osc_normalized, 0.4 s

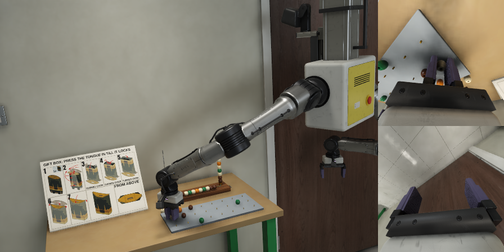R 140 -220 721, 0 0 -100, 78 62 0, 94. L 386 684 791, 0 -1 -100, 96 27 -1, 19. Base. Camera -705 1537 1503, 72 -65 -24, -69 -72 -9

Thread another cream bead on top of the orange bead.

[0.000, 0.000, 0.000, 0.000, 0.000, 0.000, -1.00, 0.107, -0.076, 0.416, 0.000, 0.000, 0.000, 0.68, 0.000, 0.000, 0.000]
